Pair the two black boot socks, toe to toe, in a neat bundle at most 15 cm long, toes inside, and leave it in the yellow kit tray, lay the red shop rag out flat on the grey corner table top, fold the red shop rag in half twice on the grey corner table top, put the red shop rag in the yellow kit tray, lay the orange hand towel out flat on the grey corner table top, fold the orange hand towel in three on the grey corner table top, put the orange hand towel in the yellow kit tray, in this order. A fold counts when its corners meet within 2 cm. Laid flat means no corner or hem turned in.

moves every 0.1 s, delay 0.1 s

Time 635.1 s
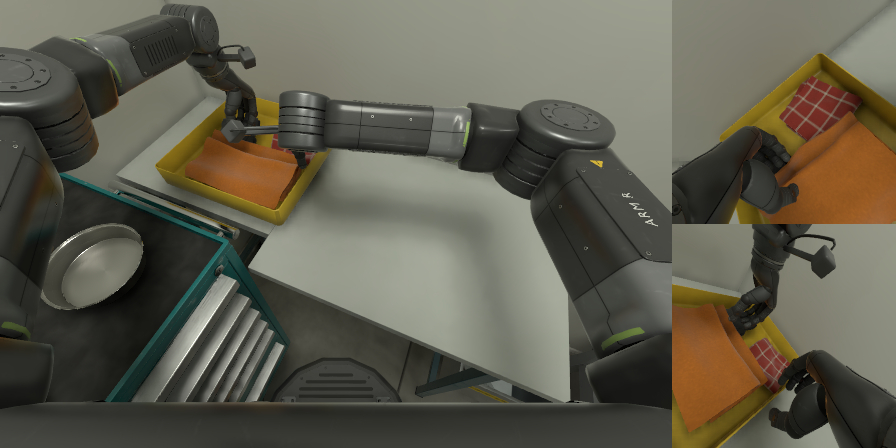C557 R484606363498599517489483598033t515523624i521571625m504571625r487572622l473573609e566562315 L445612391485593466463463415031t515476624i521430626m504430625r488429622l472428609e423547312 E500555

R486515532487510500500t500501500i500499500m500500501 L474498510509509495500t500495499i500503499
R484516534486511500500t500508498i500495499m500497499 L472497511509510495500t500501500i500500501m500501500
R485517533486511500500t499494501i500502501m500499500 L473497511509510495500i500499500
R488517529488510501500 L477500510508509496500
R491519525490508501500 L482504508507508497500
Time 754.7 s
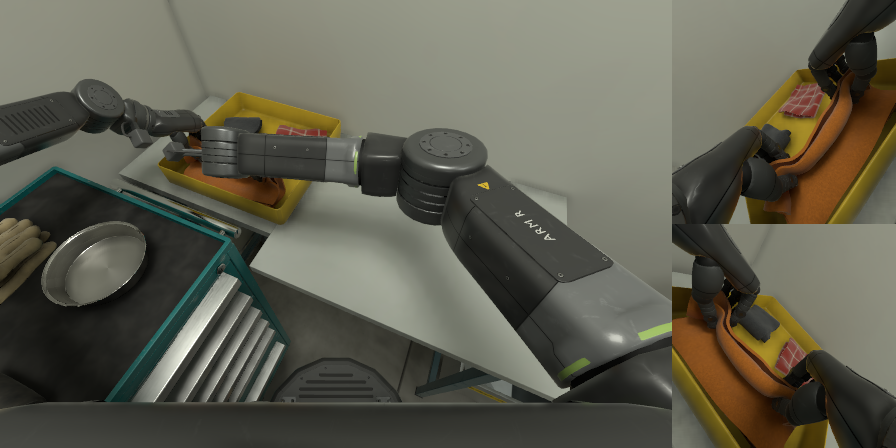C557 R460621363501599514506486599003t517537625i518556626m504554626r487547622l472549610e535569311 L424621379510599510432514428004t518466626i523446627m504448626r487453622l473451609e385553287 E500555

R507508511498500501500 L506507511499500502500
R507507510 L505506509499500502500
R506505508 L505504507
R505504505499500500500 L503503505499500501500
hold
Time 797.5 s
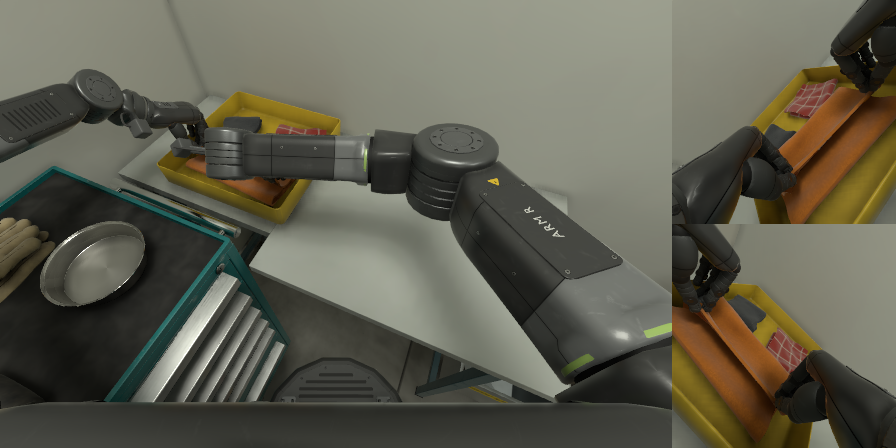C557 R466620360502599513518487597000t512540624i518548625m503549626r487547622l472549609e538568312 L422619382509599510433514427000t517463625i518449626m504454625r488453622l473451609e385555287 E500555

L499501495
hold
hold
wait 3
L500499500
hold
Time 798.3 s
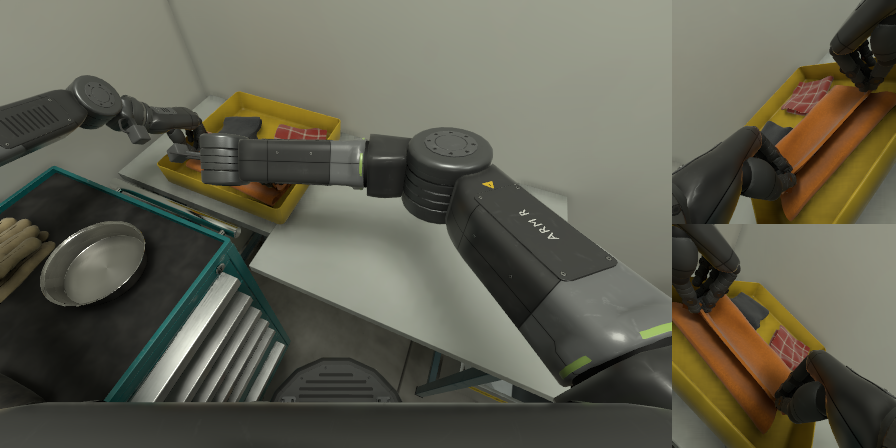C557 R465621358503599512519487597000t512540624i518548625m503549626r487547622l472549609e537568312 L422620380508599509433512427000t517463625i518449626m504454625r488453622l473451609e385556286 E500555

L501499500
hold
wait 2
R500499498499500500500 L500499498
R500500497 L500500498500500501500
R499502495499500501500e497499499 L499502496499500501500
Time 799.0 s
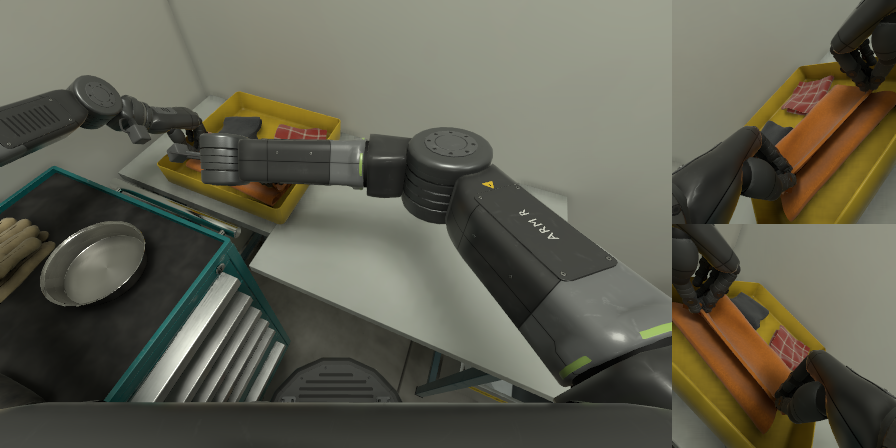C557 R464621358503599512519488597000t512540624i518548625m503549626r487547622l472549609e537568312 L422620380508599509433512427000t517463625i518449626m504454625r488453622l473451609e385556286 E500555

R498504493499500501500 L499503495
R498504492498500501500 L498504494498500501500
R498504492 L498504494499500502500
R498502494498500500500 L499503495499500502500
R499501495 L500501497
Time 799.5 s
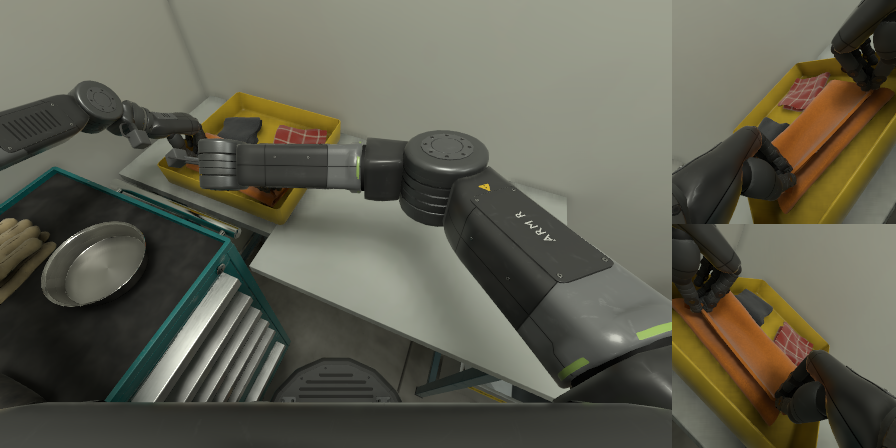C557 R463623356502600510519490598000t512540624i518548625m503549626r487547622l472549609e536569311 L420623378507600507432510427000t517463625i518449626m504454625r488453622l473451609e384556286 E500555

hold
hold
L501498499
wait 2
R501499498498500501500t505520492i501489496m501495497r500502500l500502501 L500498498498500501500t500477491i502514495m500502498r500498500l499498500
R501499497496500501500t504506497i502500500m501505499r499510501l498509501 L499498497497500503500t499491496i503502499m500492500r499490501l497490501
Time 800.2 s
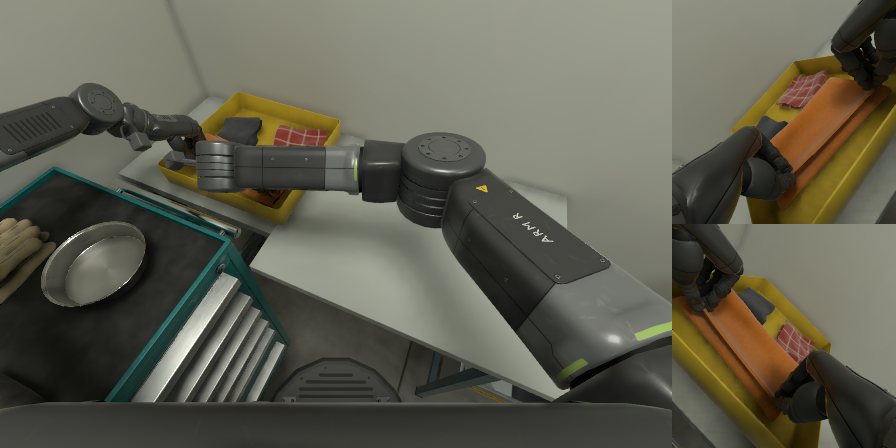C557 R463624355502600509519491598000t512540624i518548625m503549626r487547622l472549609e535570311 L420624378506600507432509427000t517463625i518449626m504454625r488453622l473451609e384556286 E500555

R501499497495500501500t503491500i502515502m500515500r499515500l499516501 L499498497496500504500t498506499i502488500m500479503r500485500l498484501
R500498496495500501500t502485500i502514500m500521501r500516500l500517500 L499498497496500504500t497511499i500484500m500479501r500484500l500484500
R500498496495500501500t502484500i502518499m501515499r501510499l501511499 L500498497496500504500t498514500i499484498m500483500r501491499
R500498496495500501500t500491500i501511499m501507499r501508500l501506499 L499498497497500504500t499509500i500490499m500494498r500492500l501494499
R500498496t500497500i500505500m501500499l501504499 L499498497t500503500i500497499l501496499
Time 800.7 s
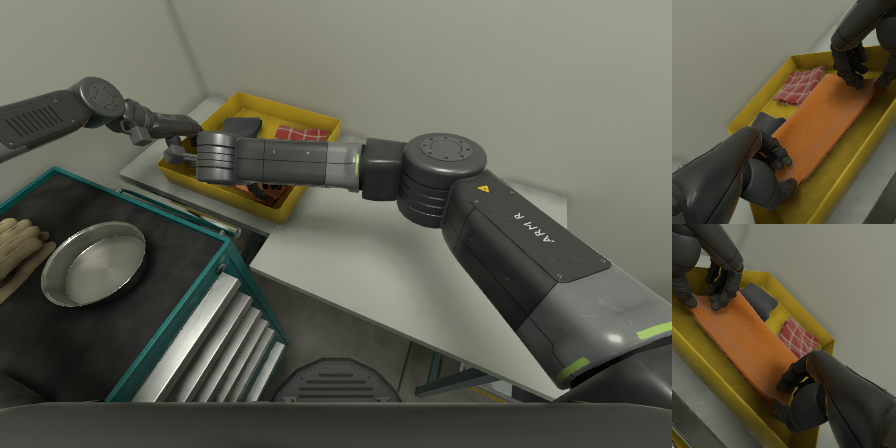C557 R462624353501600500519500598027t515526624i521566625m504569625r487565622l472568609e535570311 L419623377500600500432500427027t515474624i521432625m504432626r488435622l471433610e386554287 E500555

R500498495 L499499496499500501500
R500499495t500501500 L499498496i500501500l501498500
R501499495 L499498496
R501499497
hold
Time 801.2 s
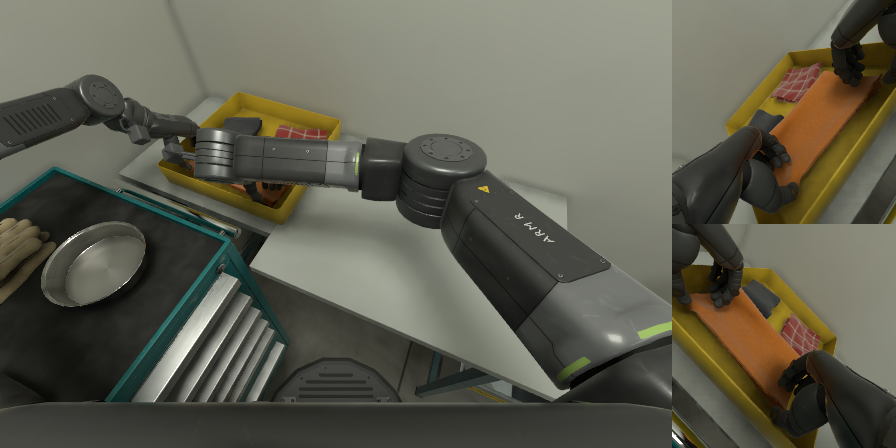C557 R462624352500600498519501598028t515526624i521568625m504568625r488568622l473571609e535570311 L418623375499600499432498427029t515475624i521432625m504431625r487431622l473429609e385553287 E500555

hold
R501496499t500492500i500506500m500506500r500506500l500506500 L501496499t500506500i500493500m500494500r500493500l500493500
R501492499t500488500i500508500m500508500r500508500l500508500 L501492499t500508500i500492500m500492500r500492500l500492500
R501486499t500487500r500507500 L501486500
R501482500t500490500 L502481500
R502478500t500495500 L502478500t500501500
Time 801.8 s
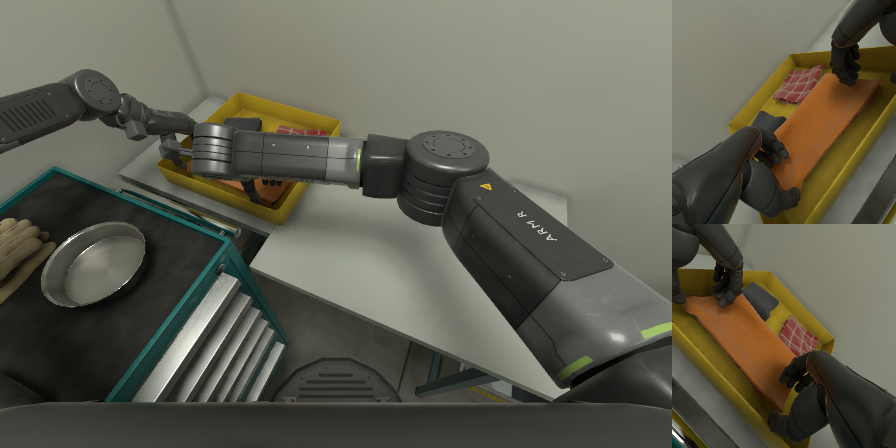C557 R462621352500600498519502598045t515516624i521576625m504576625r488576622l473579609e536569311 L418620375499600499432498427043t515482624i521424625m504424625r487424622l473421609e385552287 E500555

R503476501500499500500t501499500e502486503 L501477501e501490501
R507477503501497500500t500503500e508486505 L499476504501501499500e503491502
R512478505503495500500t500504500e516487506 L498477509502502497500
R521480508506491500500 L495478515504503495500
R527480510508487501500t500502500 L493478520506503494500
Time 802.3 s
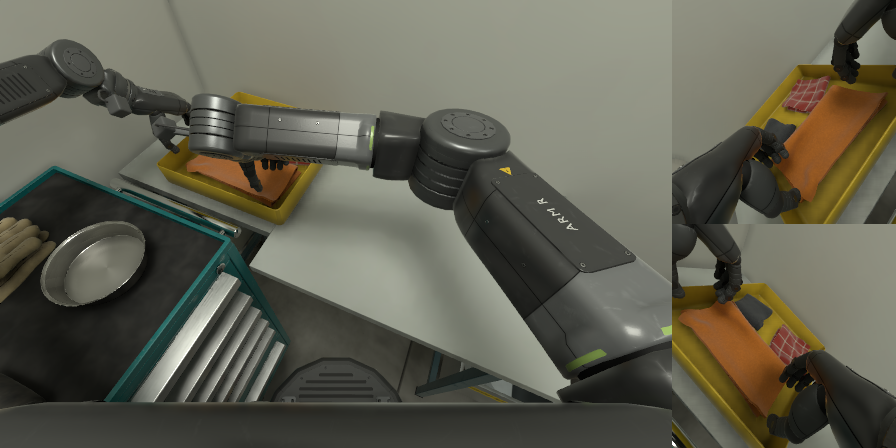C557 R465611353500600501515499599046t515515624i521576625m504576625r488577622l473579609e539563313 L417610378501600501431501428044t515483624i521424625m504423625r487423622l473421609e385548287 E500555

R532482512509485500500 L491479523507503493500
R533482512509484500500 L490479524508504493500
R532483512509484500500 L490480524508504493500
R530485511508485500500e542490500 L490481522507503493500
R524488508507489500500e535493498 L493485517505502494500
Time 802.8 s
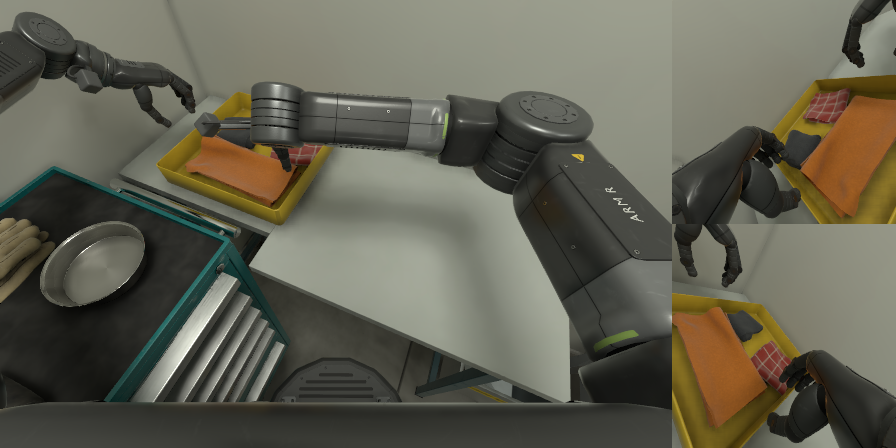C557 R480602361497599517487483598045t515517624i521576625m504576625r488577622l473579609e564559316 L412599391514598513428519434044t515483624i521424625m504423625r487423622l473421609e392552294 E500555

R517491505505492500500e522495498 L496489511504502496500
R508495502
hold
L500498499
hold
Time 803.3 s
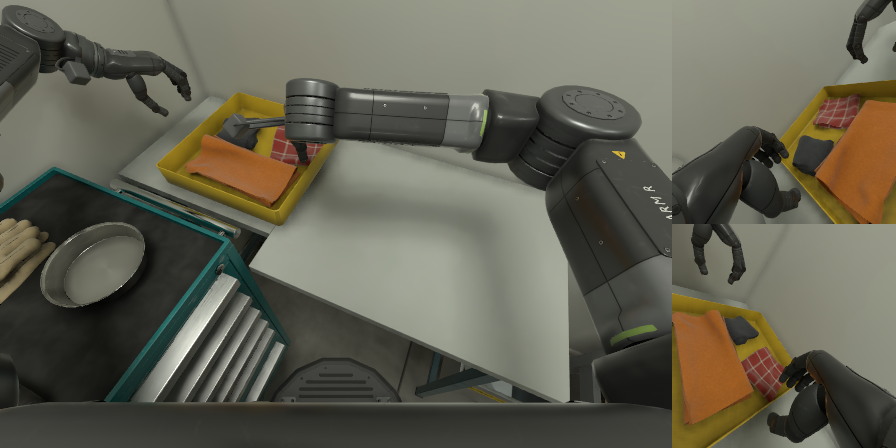C557 R484600363496598521480479596045t515517624i521576625m504576625r488577622l473579609e570558315 L411597394518597516427524436044t515483624i521424625m504423625r487423622l473421609e396553298 E500555

hold
hold
hold
hold
L502499498
hold
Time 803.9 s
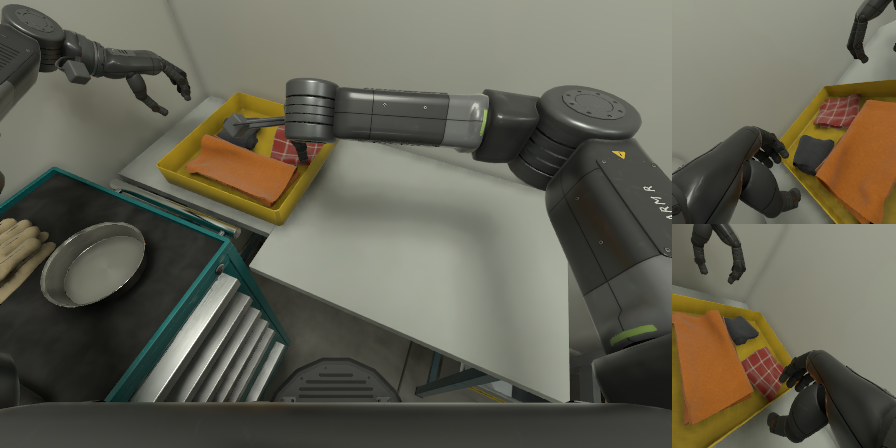C557 R484600363496598521481479596045t515517624i521576625m504576625r488577622l473579609e570558315 L411597395518597516427524436044t515483624i521424625m504423625r487423622l473421609e397553298 E500555

hold
L501498498
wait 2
L507501501500497500500t500495500i500504500m500504500r500506500l500504500
L514505505500493500500
L523511509500488501500t500495500i500504500m500504500r500506500l500504500
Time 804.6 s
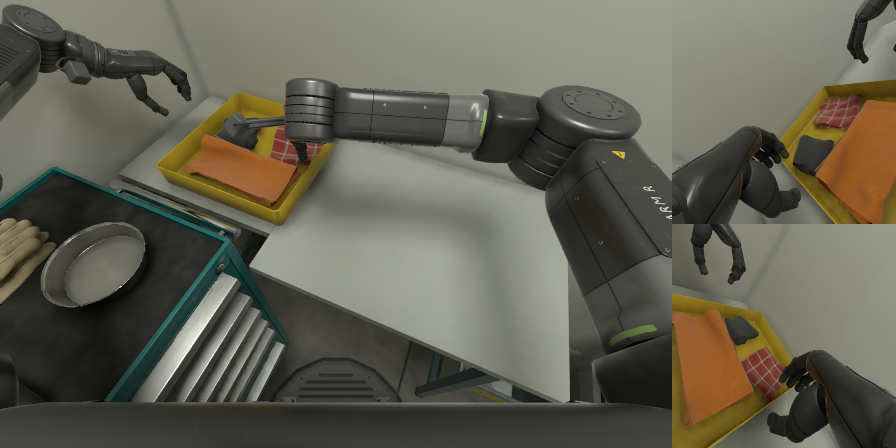C557 R484600363496598520481479596045t515517624i521576625m504576625r488577622l473579609e570558316 L411597395518597516428524435043t515482624i521425625m504424625r487424622l473422609e396553298 E500555

L528514512499484501500t500496500i500504500m500504500r500506500l500505500
L531515514499482501500t500496500i500504500m500504500r500506500
L532515515499482501500t500496500i500504500m500504500r500506500l500505500e508493505
L531515514500482501500t500496500i500504500m500504500r500506500l500505500e512489511
L529516513500484501500t500496500i500504500m500504500r500506500l500505500
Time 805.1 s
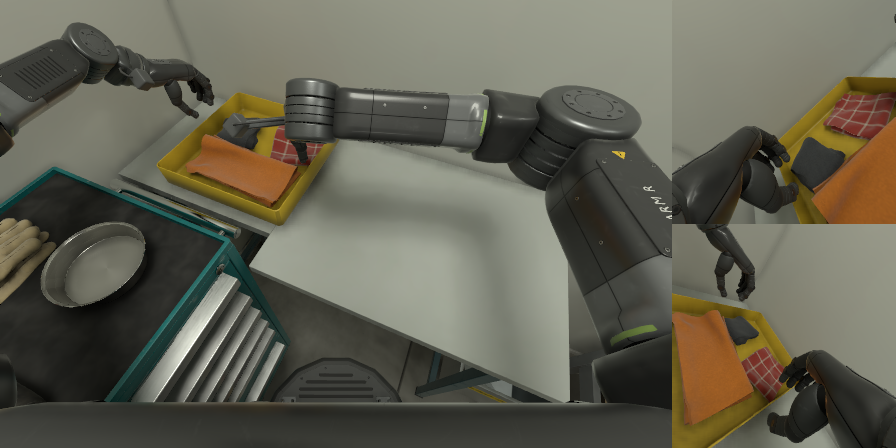C557 R484600363496598521481479596045t515517624i521576625m504576625r488577622l473579609e570558316 L423604401512598518446522419029t515475624i521431625m504431625r487435622l472429609e396553298 E500555

L524517510500488500500t500496500i500504500m500504500r500506500l500505500
L518520506500493500500t500496500i500504500m500504500r500506500l500505500
L512522503t500496500i500504500m500504500r500506499l500505500
L509522502t500496500i500504500m500504500r500506499l500505500
L507519501t500495500i500504500m500504500r500505500l500506500
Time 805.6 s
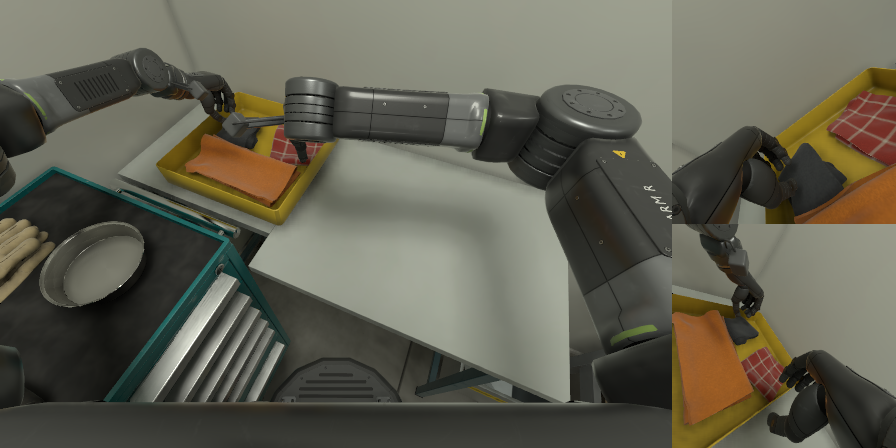C557 R484600363496598521481479596045t515517624i521576625m504576625r488577622l473579609e569557315 L433615406509598519461521410016t515469624i521438625m504438625r487445622l472438609e403553303 E500555

L505515500t500495500i500504500m500504500r500503500l500506500
L503511500t499495500i500504500m500504500l500506500
L502507499t499495500i500504500m500504500
L501506499t500495500i500505500m500504500
L501506498t500495500i500505500m500504500r500502500l501503500
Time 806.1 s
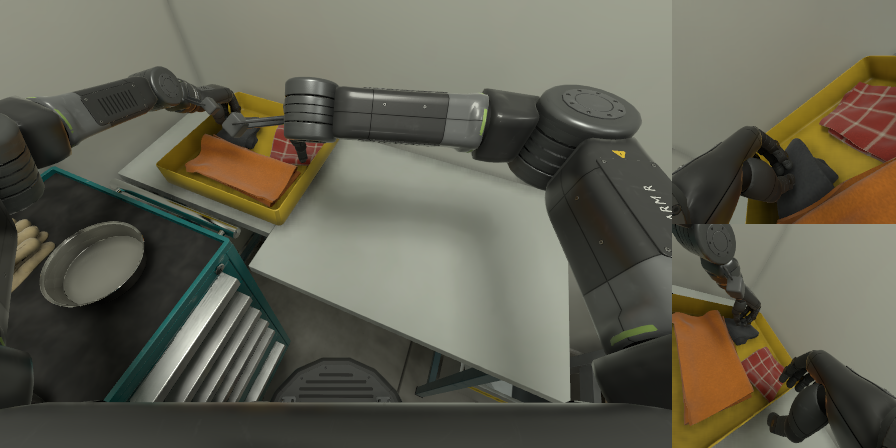C557 R484600362496598520481479596045t515517624i521576625m504576625r488577622l473579609e570557315 L435621407509598519461521411004t515462625i521444625m504443625r487449621l472446609e405557304 E500555

L501505499t500494500i500505500m500505500r500504500l500505500
L502503499t500494500i500505500m500505500
Li500506498m500505500
Lm500505500
Lt501488496i499508497m500504499
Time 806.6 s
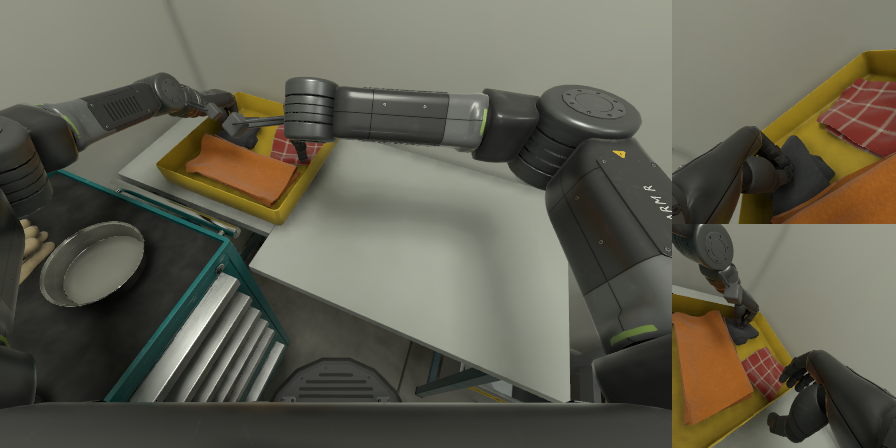C557 R484600363496598521481479596045t515517624i521576625m504576625r488577622l473579609e570557315 L435624407509598519461521411000t514458626i521449626m504450626r487453622l472451609e405559304 E500555

Lt503477492i499511496m501505497
Lt504471488i498513494m501507496
Lt504472489
hold
L500499498
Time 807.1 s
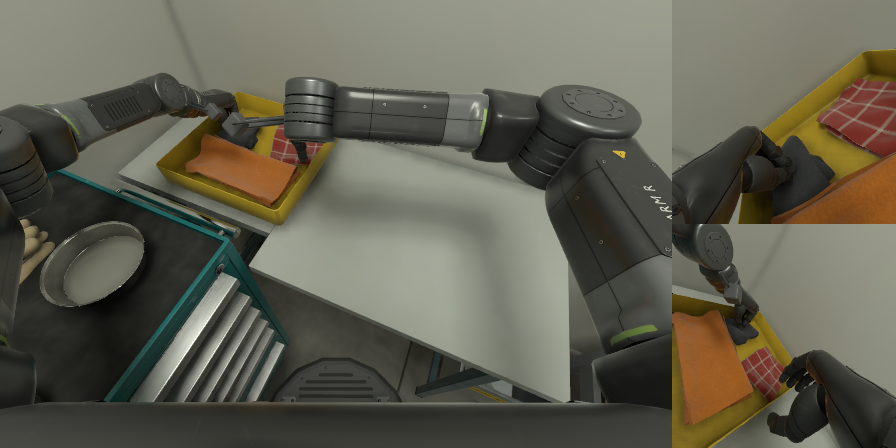C557 R484600363496598520481479596045t515517624i521576625m504576625r488577622l473579609e570557315 L435624407509598519461521411000t514454625i524452625m504451626r487453621l472452609e405559304 E500555

hold
Li495512495
L501498499
hold
hold
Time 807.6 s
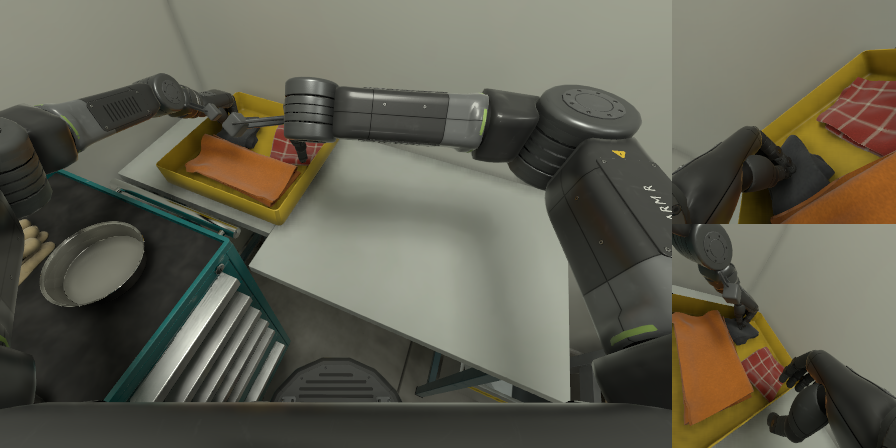C557 R484600363496598521481479596045t515517624i521576625m504576625r488577622l473579609e570557315 L434624407509598519461521411000t514452624i523451625m504451626r487453621l472452609e405559304 E500555

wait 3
L502498500
L503499502
L503499503
L503499503
L503498504
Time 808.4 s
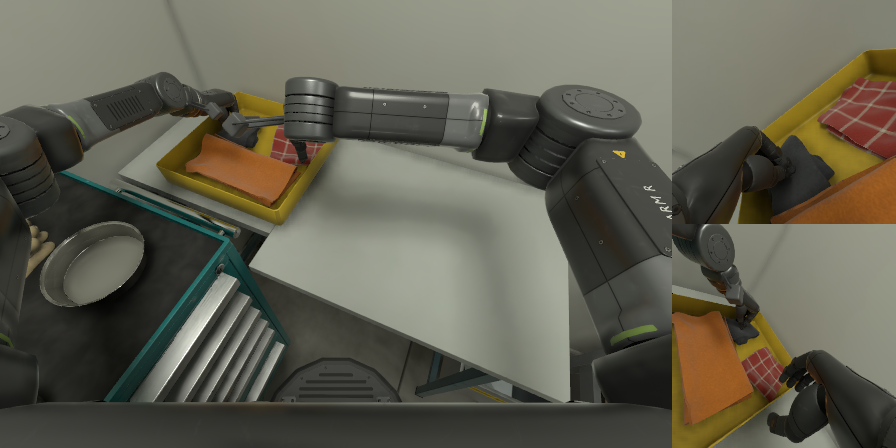C557 R484600363496598521481479596045t515517624i521576625m504576625r488577622l473579609e570557315 L435624408509598519461521410000t514452624i523451625m504451626r487453621l472452609e406559304 E500555

L504498504
L504499503
L502499502
L502499501
hold
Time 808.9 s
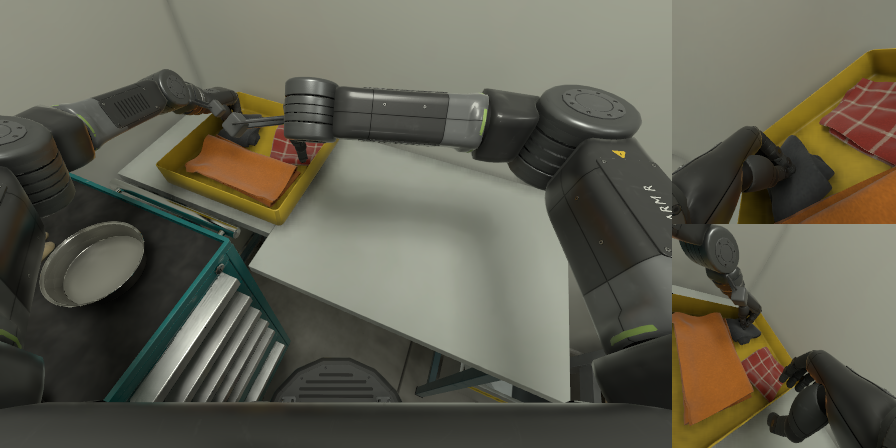C557 R484600363496598521481479596045t515517624i521576625m504576625r488577622l473579609e570557315 L436624410509598519461521411000t514452624i523451625m504451626r487453621l472452609e409561306 E500555

hold
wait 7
L501498500
L502498501
L503499502
L503499503501499500500
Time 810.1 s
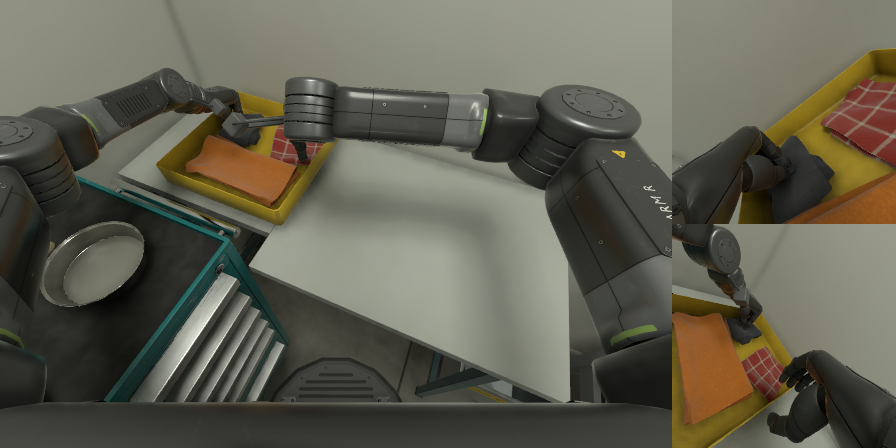C557 R484600363496598521481479596045t515517624i521576625m504576625r488577622l473579609e570557315 L436624411509598519461521411000t514452624i523451625m504451626r487453621l472452609e410561306 E500555

L504499504
L505498505502500500500
L505498506
L504499505502500499500
L503499503
